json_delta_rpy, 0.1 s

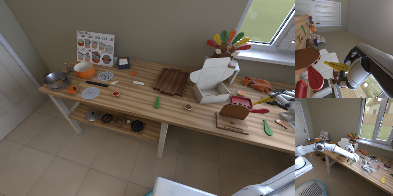R 711 -343 1056, 84 41 -35, -9 75 66, 19, tips 24 38 155, 24 93 156, 9 64 89, -14 60 80, -31 59 73. Base. Camera 19 176 1600, 66 19 -72, 28 -96 0

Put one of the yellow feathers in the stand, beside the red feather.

{"arm": {"position": {"x": -1.7, "y": -0.6, "z": -7.5}, "rotation": {"roll": 1.2, "pitch": 0.4, "yaw": -0.6}, "grip": 0.03}}
